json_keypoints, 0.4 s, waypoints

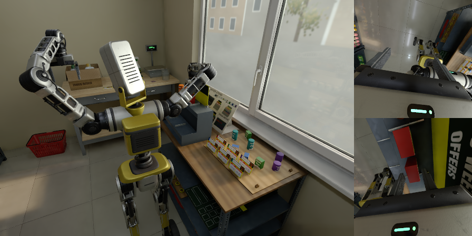R 338 -518 341, 0 0 -100, -4 -100 0, 44. L 272 298 584, 0 0 -100, 0 -100 0, 110. Base. Camera -873 173 874, 80 -37 -48, -42 -91 0
{"right": {"points": [338.3, -518.2, 460.8, 339.4, -486.0, 340.8, 337.1, -550.2, 340.7]}, "left": {"points": [271.5, 298.2, 704.0, 271.6, 233.2, 584.0, 271.5, 363.2, 584.1]}, "base": [0.0, 0.0, 0.000]}

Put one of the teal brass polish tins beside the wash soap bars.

{"right": {"points": [338.9, -517.5, 495.6, 340.0, -485.4, 375.6, 337.7, -549.6, 375.6]}, "left": {"points": [271.5, 298.4, 704.0, 271.5, 233.4, 584.0, 271.5, 363.4, 584.0]}, "base": [-0.2, 0.0, 0.000]}
